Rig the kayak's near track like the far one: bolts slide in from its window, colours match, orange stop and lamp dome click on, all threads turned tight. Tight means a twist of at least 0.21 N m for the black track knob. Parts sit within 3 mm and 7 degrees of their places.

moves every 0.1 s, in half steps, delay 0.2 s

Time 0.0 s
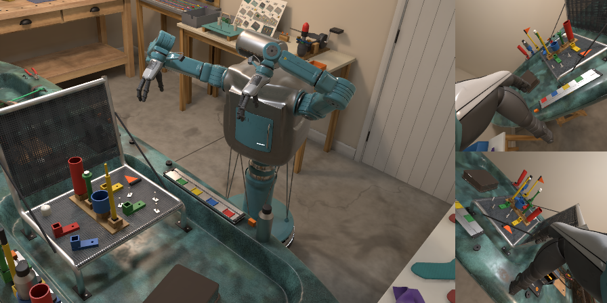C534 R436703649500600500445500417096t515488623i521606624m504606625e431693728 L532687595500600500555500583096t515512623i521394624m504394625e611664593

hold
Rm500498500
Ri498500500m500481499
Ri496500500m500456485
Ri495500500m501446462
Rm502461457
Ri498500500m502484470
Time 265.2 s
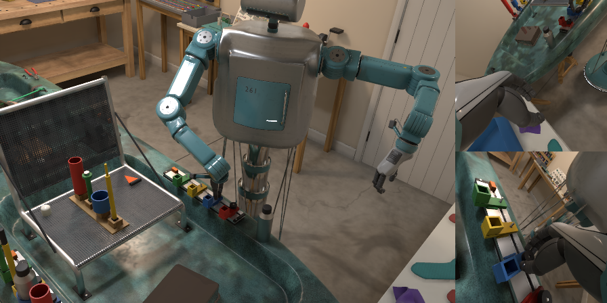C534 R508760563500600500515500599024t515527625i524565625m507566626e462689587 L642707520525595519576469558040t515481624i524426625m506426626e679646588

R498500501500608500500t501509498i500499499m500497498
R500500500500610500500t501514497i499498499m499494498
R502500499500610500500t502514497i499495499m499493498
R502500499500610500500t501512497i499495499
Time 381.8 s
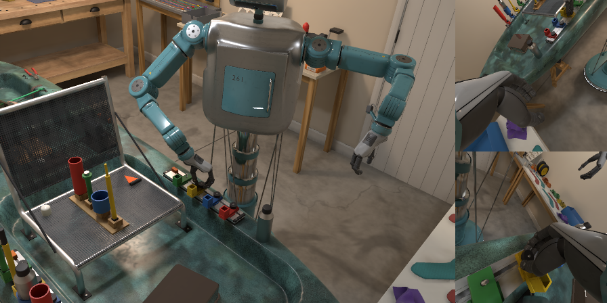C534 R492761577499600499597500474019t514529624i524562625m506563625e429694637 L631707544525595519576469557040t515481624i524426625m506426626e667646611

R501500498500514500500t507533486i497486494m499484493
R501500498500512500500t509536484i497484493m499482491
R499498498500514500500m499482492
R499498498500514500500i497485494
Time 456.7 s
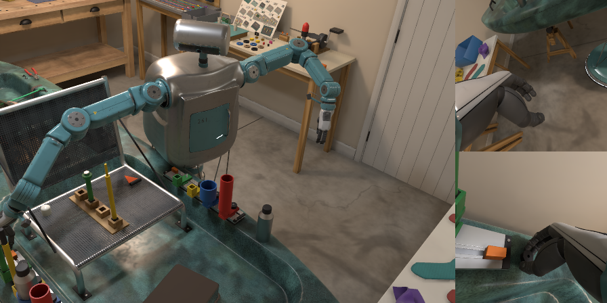C534 R335769493500600500403500474023t515526624i524564626m507564626e383693563 L622752663501595531503469595040t515481624i524426625m506426626e595677732

R500498500i499495499m500497499
R500488500m500496498
R498476500
R498470500
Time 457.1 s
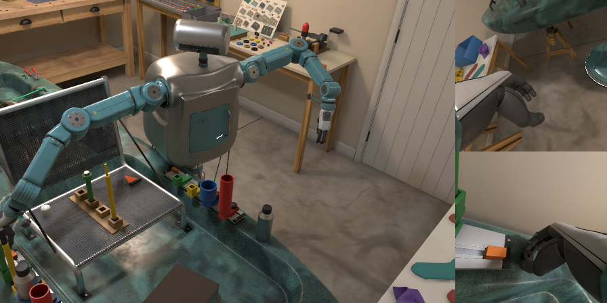C534 R335769493500600500403500474021t515528624i524564626m507565626e383693564 L622752663501595531503469595040t515481624i524426625m506426626e595677732

R500472500
R500484500
hold
hold
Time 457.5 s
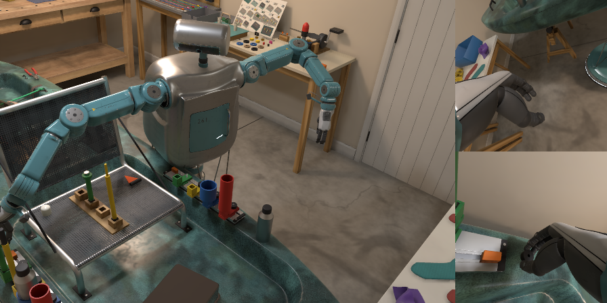C534 R335763493500600500403500474021t515528624i524564626m507564625e381690565 L622752663501595531503469595040t515481624i524426625m506426626e595677732

hold
R506484499
R513466496
R523448494
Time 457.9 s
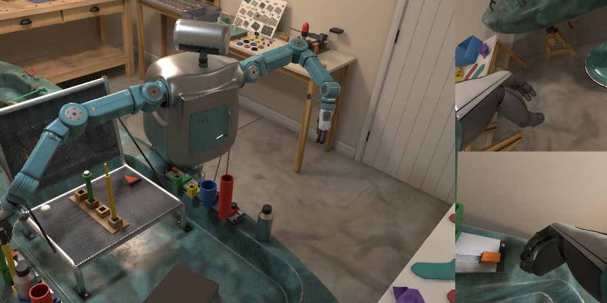C534 R335762493500600500403500474021t515528624i524564626m507564625e381689566 L622752663501595531503469595040t515481624i524426625m506426626e595677732

R535436492
R550426485500494500500
R559422480500486500500t502510498i499494498
R565424475502478500500t502511498m499496499
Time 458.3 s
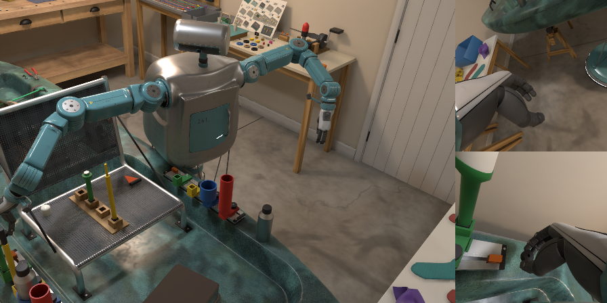C534 R341751491500600500404500474021t515528624i524564626m507564625e379686568 L622752663501595531503469595040t515481624i524426625m506426626e595677732

R568430470502472500500
R570434461500470500500
R574438457500472500500
R579442454500472498500
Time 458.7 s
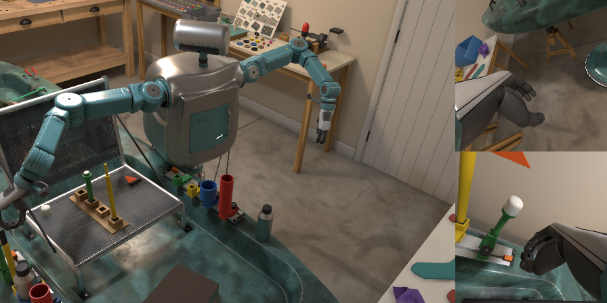C534 R355734486499600500410500457020t516528625i524564626m506564625e378683570 L622752663501595531503469595040t515481624i524426625m506426626e595677732

R584446455500472498500
R587448461500472500500
R591452464500474500500
R594454466500476500500
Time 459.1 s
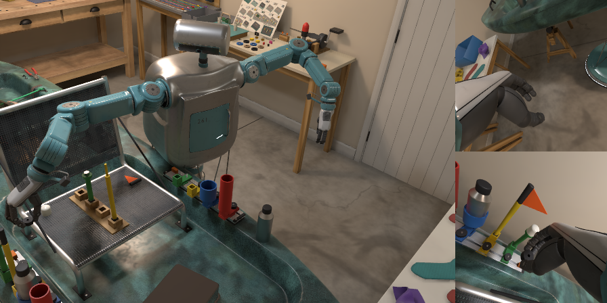C534 R375720475500600500422500437020t516528625i524564626m506564625e384687562 L622752663501595531503469595040t515481624i524426625m506426626e595677732

R596456469500476500500e544504460
R599460475500476500500e545498464
R600460479500476500500
R602464482500476500500
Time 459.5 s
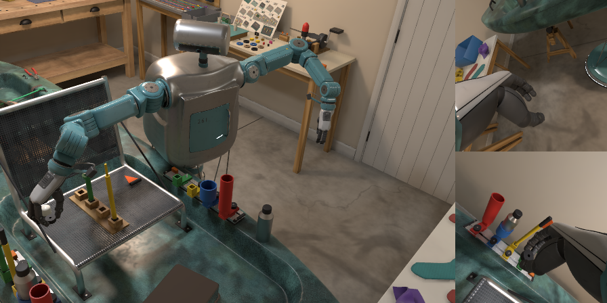C534 R393712469500600500433500426020t516528625i524564626m506564625e392689555 L622752663501595531503469595040t515481624i524426625m506426626e595677732

R603464486500476500500
R604466492500476500500
R605466494500476498500
R605468494500476498500
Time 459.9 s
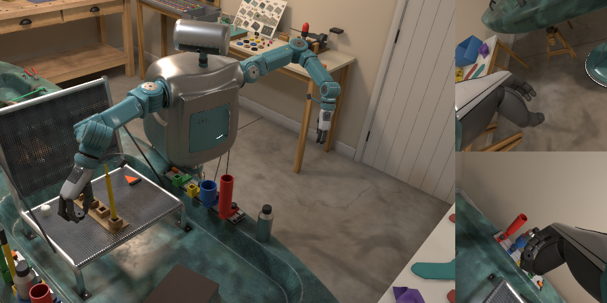C534 R418703466500600500449500414020t516528625i524564626m506564625e405688546 L622752663501595531503469595040t515481624i524426625m506426626e595677732

R605470494500474500500
R605472498500474500500
R606472500500474500500
R606474502500474500500
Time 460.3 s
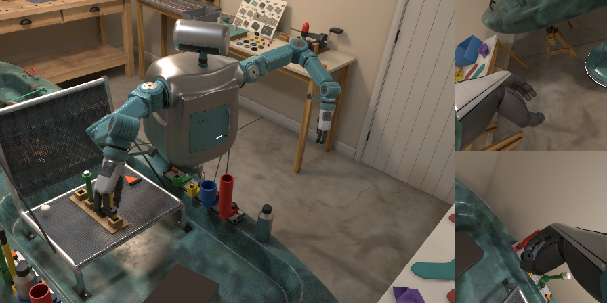C534 R441696465500600500467500406020t516528625i524564626m506564625e417686541 L622752663501595531503469595040t515481624i524426625m506426626e595677732

R606474502500472500500
R602478501500472498500e556478494
R591482501500474498500e550476497
R569486498500480500500
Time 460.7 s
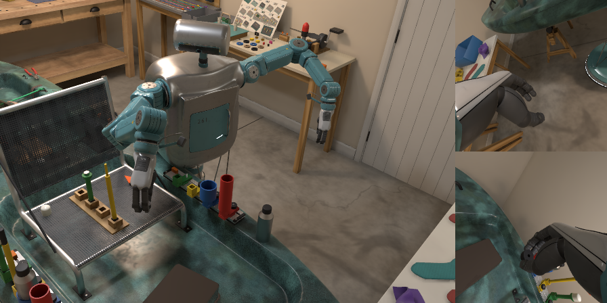C534 R464691465500600501487501401020t516528625i524564626m506564625e431682539 L622752663501595531503469595040t515481624i524426625m506426626e595677732

R548490498498486500500
R524496498498492500500
hold
hold
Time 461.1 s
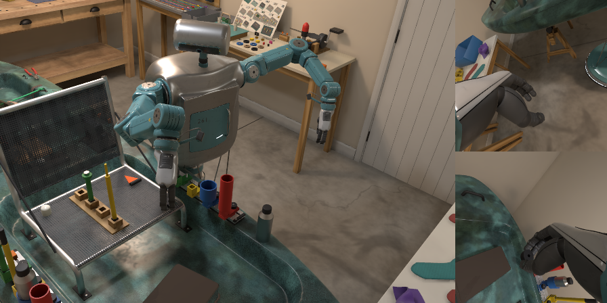C534 R474689465500600500497500400020t516528625i524564626m506564625e438679539 L622752663501595531503469595040t515481624i524426625m506426626e595677732

hold
hold
B501502497
B502506490
R502500500 B504513480
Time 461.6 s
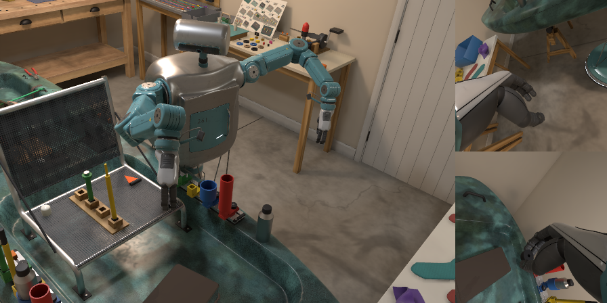C534 R474689465500600500498500400020t516528625i524564626m506564625e438679539 L622752663501595531503469595040t515481624i524426625m506426626e595677732

B507520470
B509526460
Rt500510497i498493498 B511531451
B513535443
